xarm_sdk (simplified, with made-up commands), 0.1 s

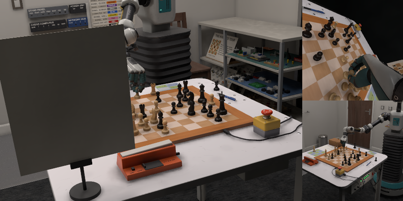R 611 -523 109, 5 -14 -99, 95 32 1, 7, tips 16 37 124, 24 62 125, 6 56 125, -10 42 56, -22 42 51. Base. Camera 1957 -1249 591, -81 48 -33, 53 85 -7
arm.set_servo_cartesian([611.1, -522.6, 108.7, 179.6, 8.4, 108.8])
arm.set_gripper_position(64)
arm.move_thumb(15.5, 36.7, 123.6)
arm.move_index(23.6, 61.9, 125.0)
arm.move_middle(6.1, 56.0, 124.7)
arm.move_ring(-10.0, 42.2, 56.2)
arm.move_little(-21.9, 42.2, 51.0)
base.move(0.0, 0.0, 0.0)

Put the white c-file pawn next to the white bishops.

arm.set_servo_cartesian([616.2, -517.0, 74.5, 179.3, 8.3, 109.6])
arm.set_gripper_position(0)
arm.move_thumb(15.7, 46.2, 120.5)
arm.move_index(22.5, 56.1, 123.1)
arm.move_middle(5.8, 51.8, 122.5)
arm.move_ring(-10.5, 41.7, 56.8)
arm.move_little(-21.6, 42.2, 50.8)
